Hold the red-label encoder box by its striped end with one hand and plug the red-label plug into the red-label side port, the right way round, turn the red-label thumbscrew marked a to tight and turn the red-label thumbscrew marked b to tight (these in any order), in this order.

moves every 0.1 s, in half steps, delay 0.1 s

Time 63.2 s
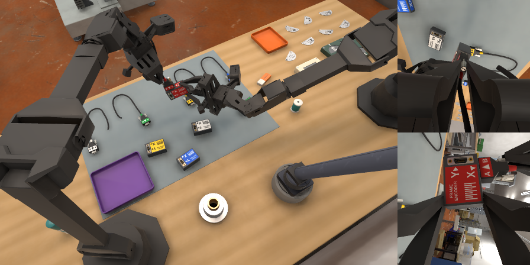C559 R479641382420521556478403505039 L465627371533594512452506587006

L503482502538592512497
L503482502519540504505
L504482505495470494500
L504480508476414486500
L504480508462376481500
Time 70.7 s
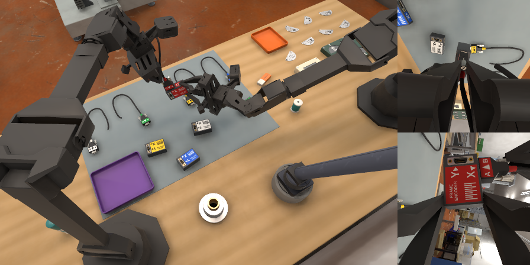C559 R479641382420521556478403505039 L465626372533594512470498595005

L500480503521542505510
L500480503495470494505
L502480504475414487500
L502480504462376481500
L502480504459372481500
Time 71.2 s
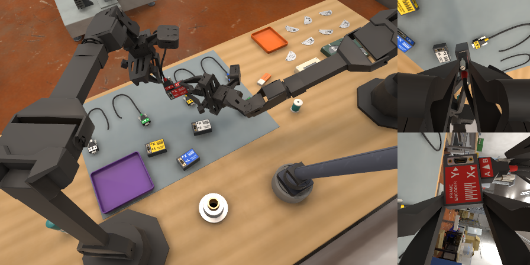C559 R479641382420521556478403505039 L465626372533593512497488599011

L502480504473408486500
L502480504492460494496
L502480504517532504500
L500480503538588512500
L500480503549624517500
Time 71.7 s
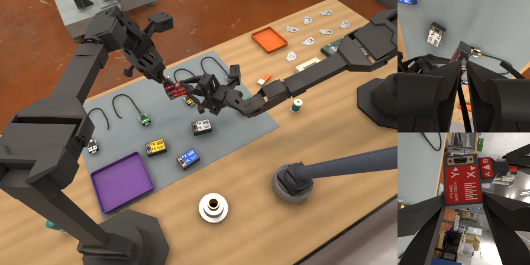C559 R479641382420521556478403504039 L465626372533594513439511579006

L500480503552628517497
L500480503538592512500
L500480503521540505505
L500480503495470494500
L500480503475414487500
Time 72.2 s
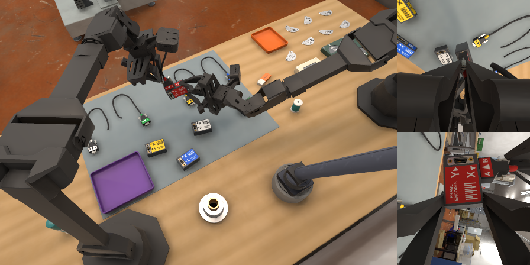C559 R479641383420521556478403505039 L465626372533593512507484598005

L500480503462376481500
L502480501459372481500
L502480501473408486500
L502480501489452492500
hold
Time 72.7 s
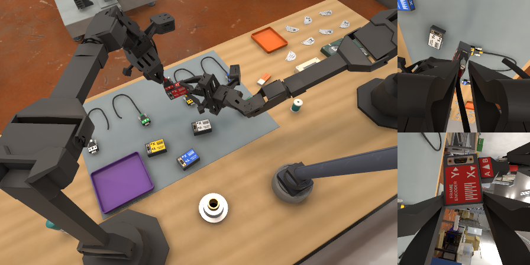C559 R479641382420521556478403504039 L465626372533593512439511578010

hold
L502480501523546506496
L500480503538592512500
L500480503551628518500
L500480503551630518500
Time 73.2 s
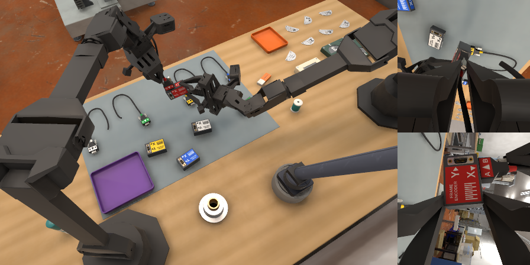C559 R479641382420521556478403504039 L465626372533593512452506587006

L500480503540592513497
L501480506521542505505
L501480506496470495500
L501480506475414487500
L501480506462376481500
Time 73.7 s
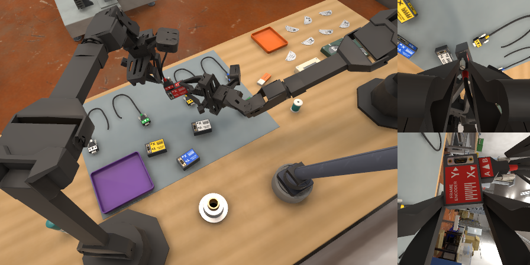C559 R479641382420521556478403504039 L465626371533593512508484598011

L502480504459372481500
L502480504473408486500
L502480504492460494496
L502480504518530503500
L502480504538588512500
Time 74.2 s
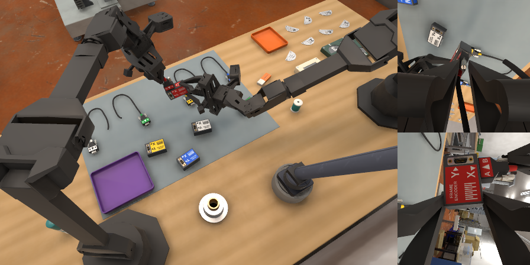C559 R479641382420521556478403504039 L465626371533593512436513575007

L502480504552624517497
L502480504552628517500
L500480503540592513500
L500480503521540505510
R496462495 L500480503496470495505
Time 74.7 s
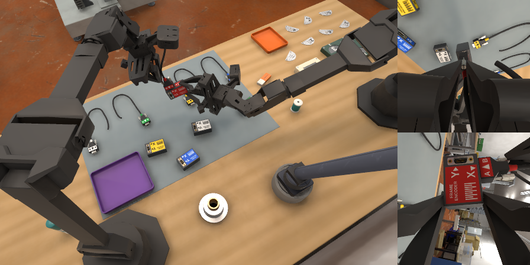C559 R479641383420521556478403504039 L465626371533593512504486599005

L500480503475414487500
L500480503462376481500
L500482503459372481500
L502480504473408486500
L502480504492460494497
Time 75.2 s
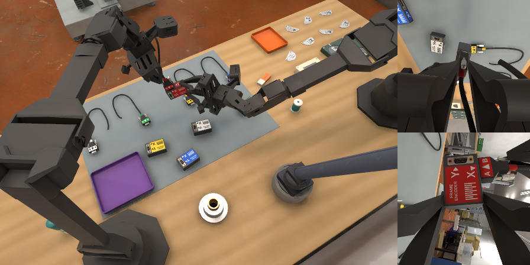C559 R479641382420521556478403504039 L465626371533593512451506587010

L502480504517530504500
L502480504538586512497
L502482504552624517500
L502482504552630517500
L500482503540592513508
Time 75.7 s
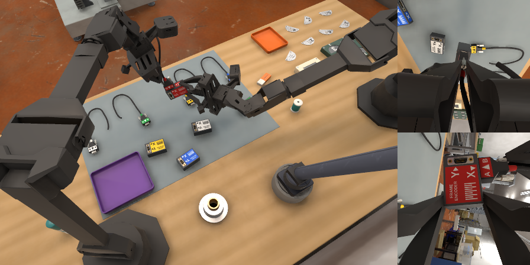C559 R479641383420521556478403504039 L465626372533593512470498595005

L500482503521540505510
L502482501495468494505
L502482501473414486500
L502482501459376481500
L502482501459372481500
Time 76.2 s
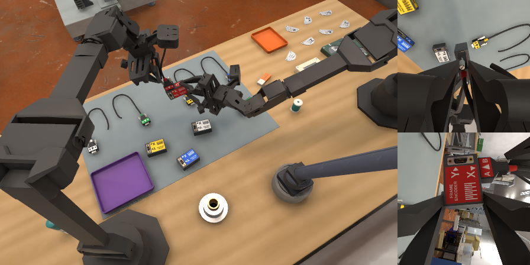C559 R479641382420521556478403504039 L465626372533593513488491599010

L503482502473408486500
L503482502492460494496
L503482502517532504500
L502482501536588511500
L502482501549624517500
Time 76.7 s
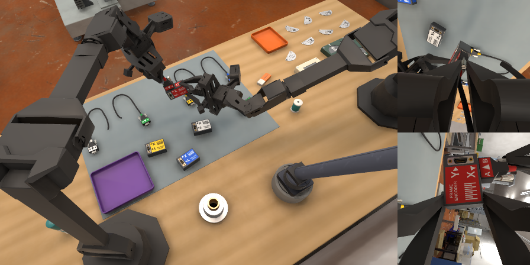C559 R479641382420521556478403504039 L465626372533594513436512576005

L502482501551628518500
L502482501538592512500
L502482501521542505510
L502482501495470494505
L502482501475414487500
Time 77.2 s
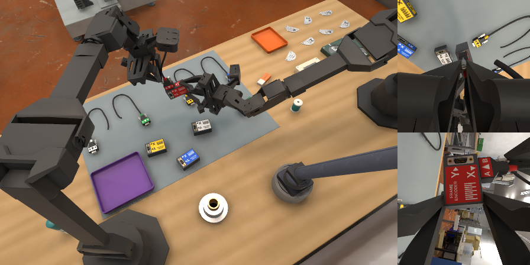C559 R479641383420521556478403504039 L465626372533593513508484598007

L502482501461376480500
L502482501459372481500
L502480501473408486500
L502482501489452492500
hold
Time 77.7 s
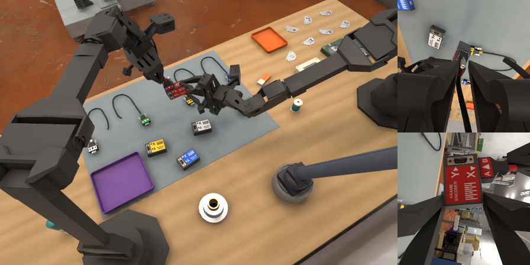C559 R479641382420521556478403504039 L465626372533593513439511578010

hold
L503480502507506500496
L503480502521546505500
L503480502538590512500
L504480501549626517500
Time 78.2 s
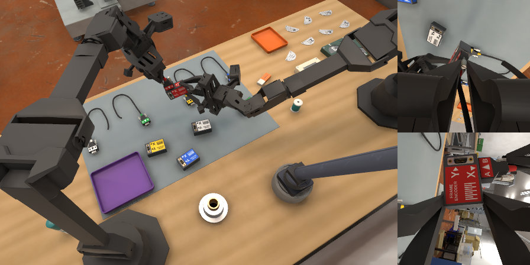C559 R479641382420521556478403504039 L465626372533593513439511578006

L503480502551628518500
L503482502538594512497
L502482501521542505505
L500482500495472494500
L498482499475414487500
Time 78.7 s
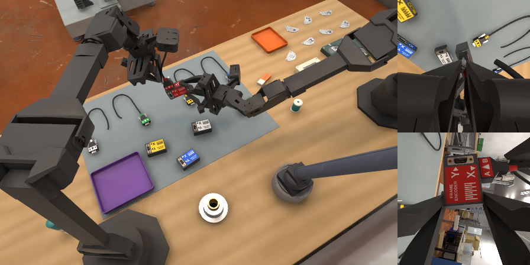C559 R479641383420521556478403504039 L465626371533593512507484599005

L498484499459376481500
L498484499457372482500
L498486499470408487500
L498486499489458495496
L500484500515528503500
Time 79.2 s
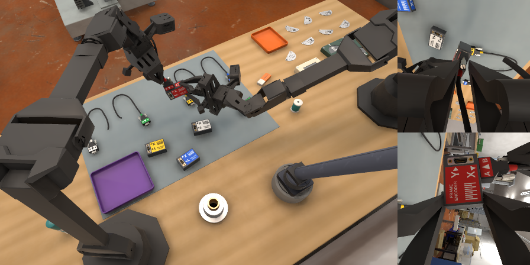C559 R479641382420521556478403504039 L465626371533593512439511579011

L500484500534586511500
L501484498547624516497
L501484498550628516500
L502484501538592512500
L502484501521542505510
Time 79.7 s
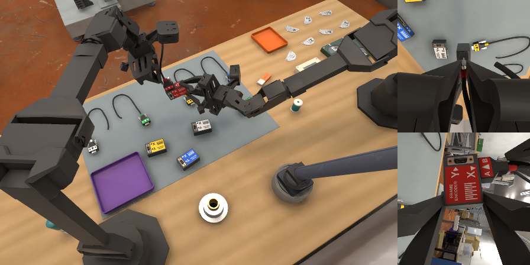C559 R479641382420521556478403504039 L465626371533594512490491599005

L500484503496470495505
L500484503475414487500
L500484503461376482500
L502482501459372481500
L500482503473408486500
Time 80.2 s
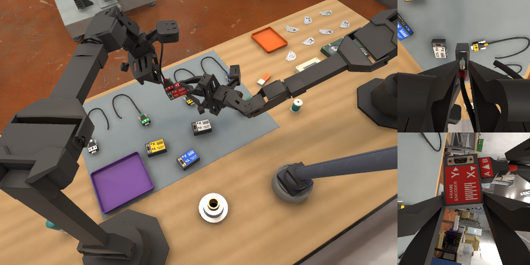C559 R479641382420521556478403504039 L465626371533593512478495598010

L500482500490456493497
L500482500509514501500
L502484501524554507497
L502482501532578510500
L503482500534582511500
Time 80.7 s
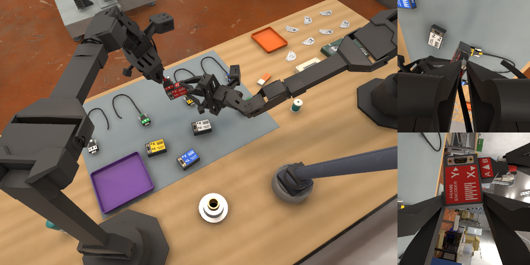C559 R479641382420521556478403504039 L465626371533593512445509583005

L503482500526560508507
hold
hold
hold
hold
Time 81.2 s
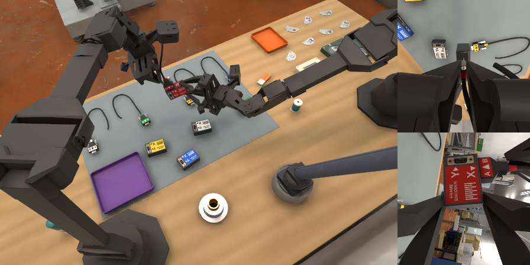C559 R479641382420521556478403505039 L465626371533594512479495598005

hold
L491468499507502500510
L479454495509502501507
L455446488510498502500
L432440482512492504513
L411444477520480507500
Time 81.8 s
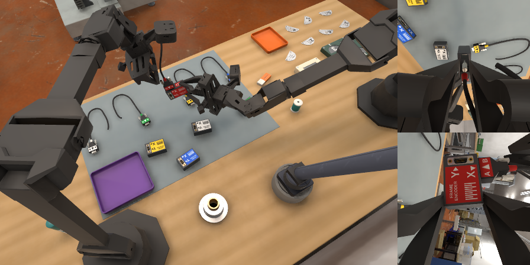C559 R479641382420521556478403505039 L463625370533594512480495598012

R498460499 L398456475525468510500
R507448497495498507500 L397468476534456514500
R520436497489494505500 L402478480540446516500
R543428491479488502500 L414486483546444515500
R565420487470482501500 L424492486550444513500
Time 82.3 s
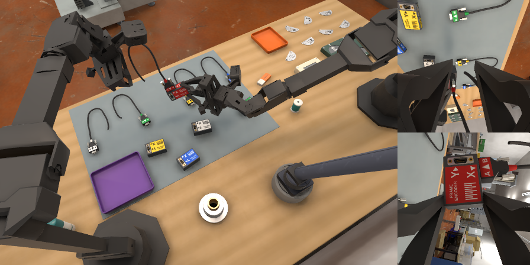C559 R480642382420523555476403506039 L444620366521593531459479589025

R593426480460476498500 L434496486552448510500
R616438471450472494500 L442498486554450506500
R630444457443468494500 L449498489554454504500
R640450444440466495500 L455498491553460501500
R642456431437468495500 L466496493544470499500
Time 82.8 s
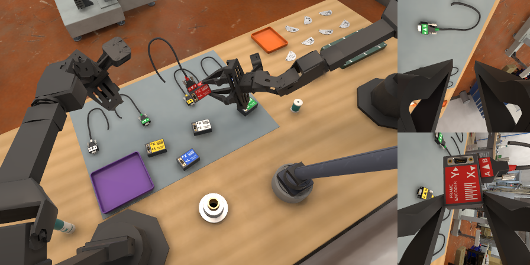C559 R498637377415542533467410528039 L431622363498578562433453557025

R637464427440470495500 L476492493534480500500
R609468439453476497500 L486490495
R578472455467482499500
R555476470477488501500
R543476477482492502500
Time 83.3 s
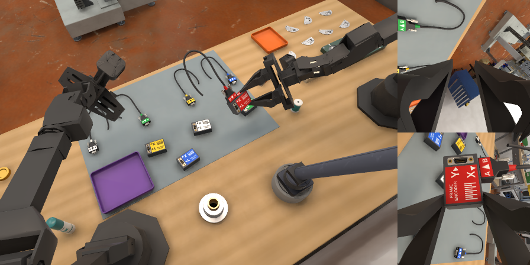C559 R522635364416554499453427550039 L427624362489565575426445537025

R539476479482494502500
R538474480483492503500
R538474478482492502500
R556480466475488497500
R587492449465484490500
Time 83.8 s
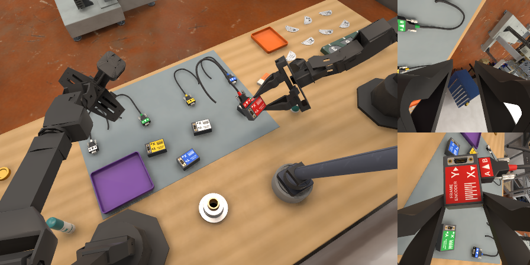C559 R531636360418555488448435556039 L427624362489565575426444537025

R614506431455478481500
R632520419451474473500
R636540415453472467500
R635562416454476458500
R621580429458482451500
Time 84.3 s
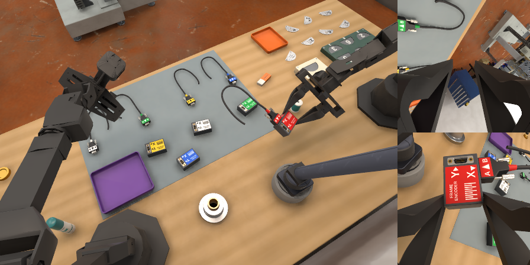C559 R552641348431561461432464564039 L427624362489565575426444537025

R601594444467488450500
R574602461478492455500
R548600477487496466500
R527580490493500478500
R511558498498502489500 L497482500
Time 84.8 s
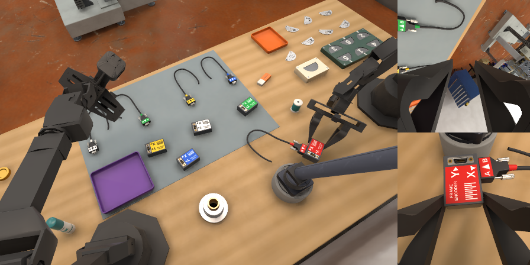C559 R571661337456569443421501561039 L427624362489565575426444537025

R502534501
hold
R498504499500502500500
R500500500500502500500
R500500500
